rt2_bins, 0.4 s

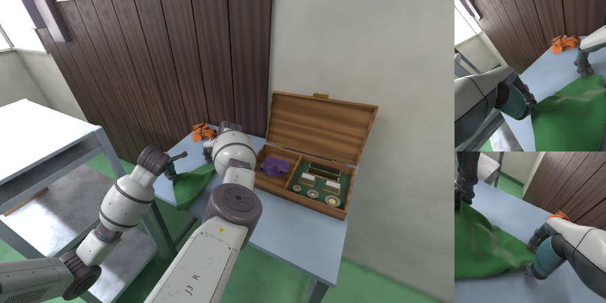R 908 214 871, -1 2 -100, 35 94 2, 38, tips 21 29 153, 30 87 154, 6 86 155. L 720 304 908, 17 0 -99, -49 -87 -8, 0, tips 20 -46 154, 31 -61 154, 4 -57 153. Base. Camera 289 -304 1554, 65 45 -61, 52 -85 -8

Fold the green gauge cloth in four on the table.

0 128 128 128 128 128 128 202 128 131 128 128 124 128 128 124 128 128 128 128 128 128 128 255 128 128 128 128 128 128 128 128 128 128 128 128
